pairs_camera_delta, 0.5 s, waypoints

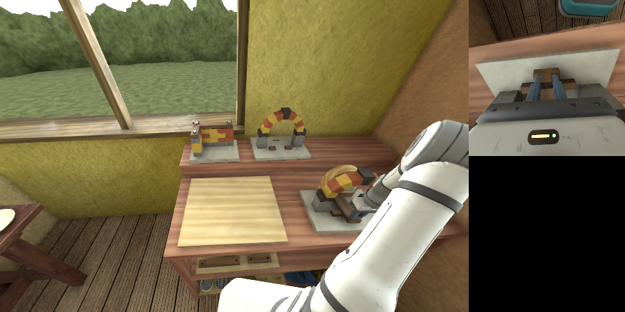R 543 269 734, -1 73 69, -100 0 -1, 22. Base. Head 8 39. Camera 753, 0 -77 -63

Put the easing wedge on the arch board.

position x=+1 y=+22 z=-40 rotation rx=+0.2 ry=+0.0 rz=+0.0 grip=-22 | base forward=+0 left=+0 turn_left=+0.0
